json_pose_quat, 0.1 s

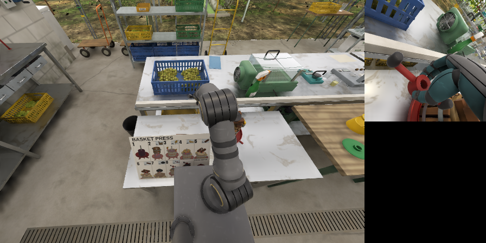R 558 -23 193, -1 1 -100, 70 -72 -1, 27, tips 13 19 104, 19 58 105, 4 59 105. Base. Camera 13 156 807, 58 -2 -82, -4 -100 0
{"arm": {"position": [0.558, -0.023, 0.193], "rotation": [0.005, -0.926, -0.377, 0.003], "gripper": 0.027, "thumb": [0.013, 0.019, 0.104], "index": [0.019, 0.058, 0.105], "middle": [0.004, 0.059, 0.105]}, "base": [0.000, 0.000, 0.000]}

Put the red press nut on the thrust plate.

{"arm": {"position": [0.564, -0.055, 0.241], "rotation": [0.004, -0.849, -0.529, 0.004], "gripper": 0.013, "thumb": [0.015, 0.044, 0.096], "index": [0.017, 0.042, 0.100], "middle": [0.004, 0.050, 0.102]}}
